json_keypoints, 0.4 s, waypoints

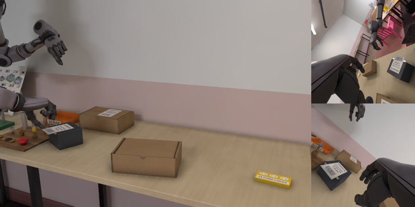R 278 -225 166, 34 25 -91, 67 62 42, 36, tips 15 22 124, 23 72 125, 5 72 125, -11 40 66, -27 38 59. L 331 128 335, 45 -18 -88, -6 97 -23, 41, tips 15 -8 118, 24 -84 120, 5 -44 74, -11 -40 66, -27 -38 59. Base. Camera 425 -1377 533, 23 94 -27, 97 -24 -1
{"right": {"points": [237.8, -255.0, 274.5, 259.7, -242.4, 154.0, 296.8, -208.1, 177.1], "thumb": [14.5, 21.7, 124.5], "index": [22.7, 72.2, 125.4], "middle": [5.0, 72.3, 125.2], "ring": [-11.3, 40.4, 65.7], "little": [-27.1, 37.9, 59.5]}, "left": {"points": [277.2, 149.6, 440.0, 329.1, 157.1, 327.8, 332.4, 98.2, 341.9], "thumb": [15.0, -8.2, 118.1], "index": [24.1, -84.2, 119.6], "middle": [5.0, -43.6, 73.9], "ring": [-11.3, -40.2, 66.2], "little": [-27.1, -38.0, 59.1]}, "base": [0.0, 0.0, 0.000]}

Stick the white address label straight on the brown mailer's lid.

{"right": {"points": [239.0, -254.9, 274.7, 261.0, -242.4, 154.1, 298.1, -208.0, 177.3], "thumb": [14.6, 21.9, 124.5], "index": [22.6, 71.6, 125.4], "middle": [5.0, 71.6, 125.1], "ring": [-11.4, 40.4, 65.8]}, "left": {"points": [278.3, 149.5, 440.3, 330.3, 156.8, 328.2, 333.6, 98.2, 342.2], "thumb": [14.9, -8.1, 118.2], "index": [23.8, -83.8, 119.6], "middle": [5.0, -43.5, 73.8], "ring": [-11.1, -40.3, 66.2], "little": [-26.9, -38.1, 59.1]}, "base": [-61.2, 62.5, -0.061]}
